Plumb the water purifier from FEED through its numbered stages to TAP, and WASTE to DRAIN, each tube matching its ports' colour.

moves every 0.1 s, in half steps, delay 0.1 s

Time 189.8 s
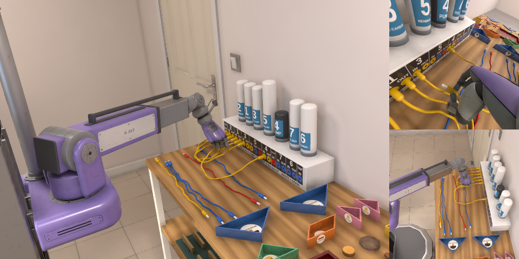C521 R512674621510593536552526419000t519537605i519558603m507532570r492529564l483531556e475618602

R557528507502518501500
R546528513t503523478i505479484
R536522513t502520482i504482488l501500500
R524514509t501516486i503486492m500499499r499499498l500500499
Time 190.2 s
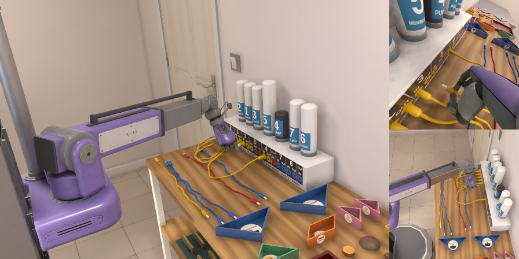C521 R524680622514593535540527412000t519537604i519558604m507532570r492529564l483531556e489623608

R514508503t500513489i502489494
Rr499500499
Rl501500501
hold
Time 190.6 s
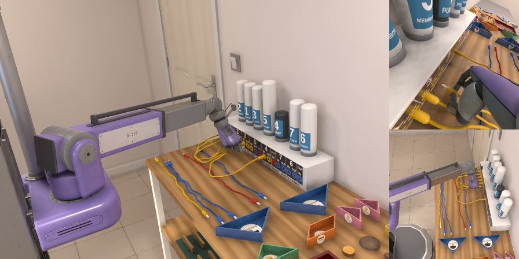C521 R527682623514593535540527412000t519537604i519559605m507532569r492528563l482531555e490625608

Rm500501501l501500502
hold
hold
hold
